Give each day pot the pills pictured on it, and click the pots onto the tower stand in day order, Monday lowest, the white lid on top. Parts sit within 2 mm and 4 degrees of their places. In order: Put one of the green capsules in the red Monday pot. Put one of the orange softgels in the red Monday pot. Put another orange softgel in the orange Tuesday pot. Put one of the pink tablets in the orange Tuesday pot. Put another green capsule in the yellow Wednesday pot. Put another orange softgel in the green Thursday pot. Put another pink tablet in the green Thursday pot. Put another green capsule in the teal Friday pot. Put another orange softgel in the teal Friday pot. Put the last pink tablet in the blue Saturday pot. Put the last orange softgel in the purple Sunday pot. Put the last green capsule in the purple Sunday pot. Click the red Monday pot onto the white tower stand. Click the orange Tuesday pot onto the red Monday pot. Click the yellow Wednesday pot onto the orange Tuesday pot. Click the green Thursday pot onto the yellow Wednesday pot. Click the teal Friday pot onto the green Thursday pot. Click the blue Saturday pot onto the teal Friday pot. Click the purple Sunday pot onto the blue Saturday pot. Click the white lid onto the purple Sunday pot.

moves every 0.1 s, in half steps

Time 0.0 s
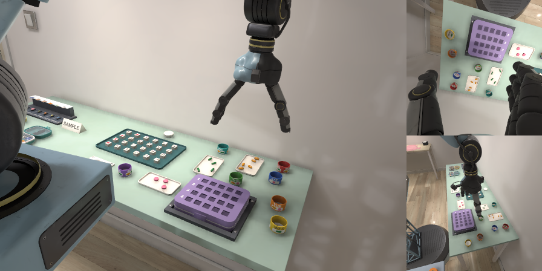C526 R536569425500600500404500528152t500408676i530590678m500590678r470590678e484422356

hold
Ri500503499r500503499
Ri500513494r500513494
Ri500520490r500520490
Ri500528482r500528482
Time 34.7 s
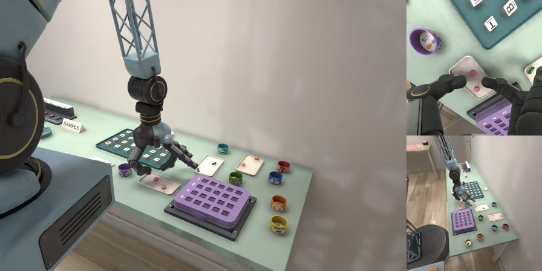C526 R469627442507600502592493538028t500473658i530624657m500524660r470621660e446446416

R499522501m500495500
R500532503t500504500m500495500
R499532501t500503500m500495500
R500524500t500503500m500495500
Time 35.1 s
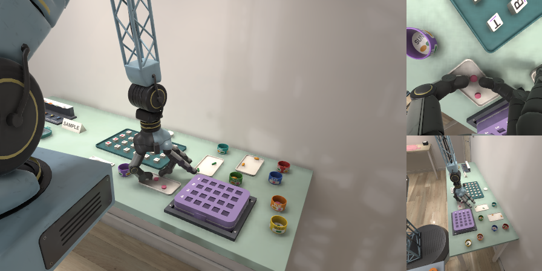C526 R469633442507600502592493539017t500478658i530624657m500518660r470621660e448450419

R500514500t500503500m500495500
R501506501t500504500m500495500
Rt500504500m500495500
Rt500504500m500495500
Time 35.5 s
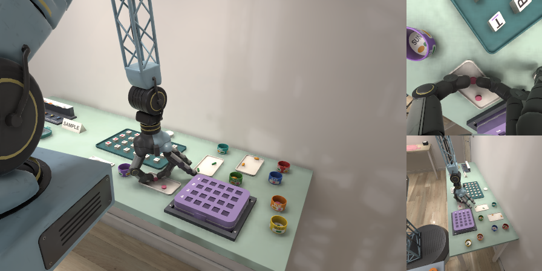C526 R469634442506600502592493538010t500480659i530624657m500513660r470621660e449452421

Rt500500499m500499499
Rt500501498i500497502m500497498r500502498
Ri500493506r500499500
R500498500t500503499i500493506m500496499r500498501
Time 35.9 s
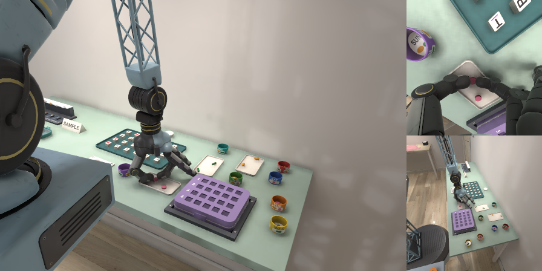C526 R469634442507600502592493538009t500480658i530620660m500512660r470618663e449452421

R504484499500498500500i500494505r500499501
R514466500500494500500i500493505r500501499
R542442503501486501500
R575432504500474503500t500502499i500495503m500496498r500501499
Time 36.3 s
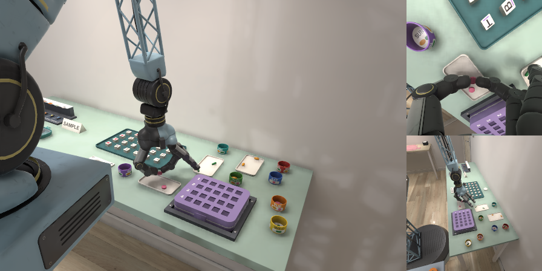C526 R474626443506600503589493545008t500481658i530613666m500512661r470617664e450447416

R606448507497466503500i500497502r500498501e565472455
R622474509497460503500r500496503e579496472
R627492511497456503500e595512479
R632498510497456503500r500496503
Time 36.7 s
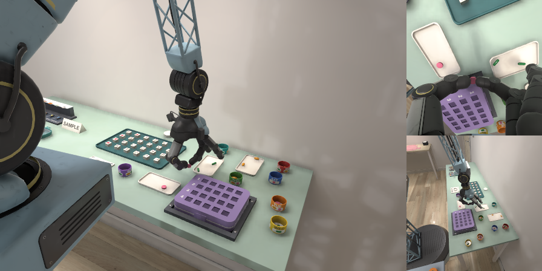C526 R499621445503600503572496569008t500481658i530611667m500512661r470613666e466444408

R636500509497454503500
R639502511496452501500
R633506509496456501500
R615520507499462501500
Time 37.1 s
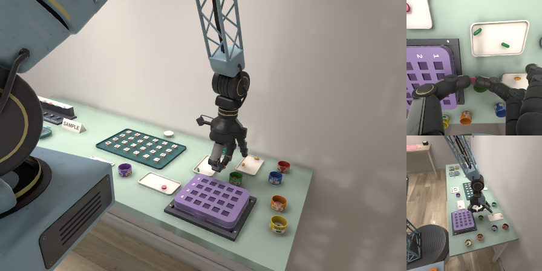C526 R526622447500600500547500588008t500481658i530611668m500512661r470611668e487450404

R579530506499474501500
R544536504500486500500
R513528504501494499500
hold
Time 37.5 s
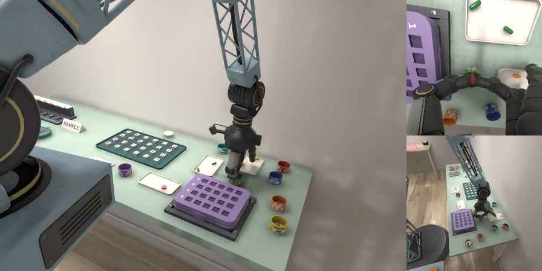C526 R534628448500600500538500593008t500481658i530611668m500512661r470611668e497458404

hold
hold
R500500500
Rt500501500m500498499
R500502500t500499500m500499500
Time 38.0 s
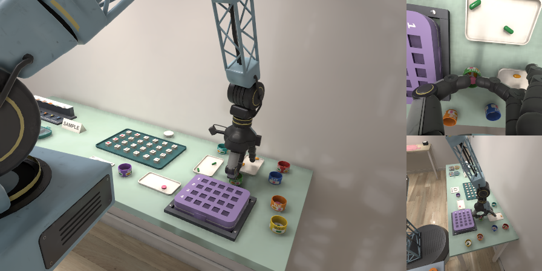C526 R534628448500600501538500593008t500481658i530611668m500512661r470611668e497458404

R499496501m500501500
R497484503499496499500t500499500
R487468516499486499500t500498500i500503498m500504500r500502498
R473458538499470496500t500495500i500508494m500507500r500508494
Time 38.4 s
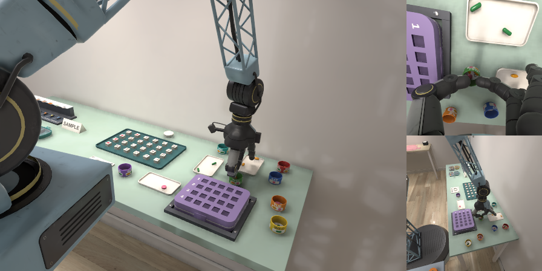C526 R533625449501600500534500594011t500480659i530611667m500514661r470611668e495456403

R456462564497450494500t500492499i500511492m500510499r500510492
R439478586497430492500t500494499i500510493r500510492
R436504589499426490500t500497500i500507495r500507494
R443526576500436492500
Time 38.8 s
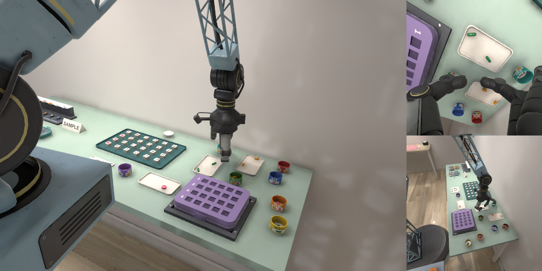C526 R522621464506600500492500600026t500473658i530623658m500523660r470622659e486455408

R463534551501458493500t500501500i500501499
R482532527503478497500i500501499
R493520510501492499500r500501499
hold
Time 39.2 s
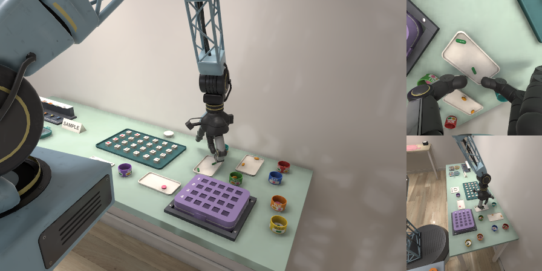C526 R518627471508600502471500596026t500474658i530623659m500523660r470624657e484460414

hold
hold
R501500499
hold
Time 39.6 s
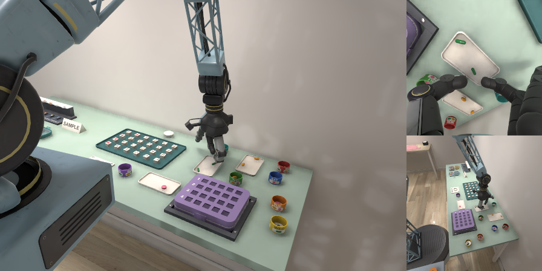C526 R517627471509600502471500596026t500474658i530623659m500523660r470625657e484460414

R500502500t500501500m500498500
R499512499t500505500m500495500
R499524499
R497532500m500495500
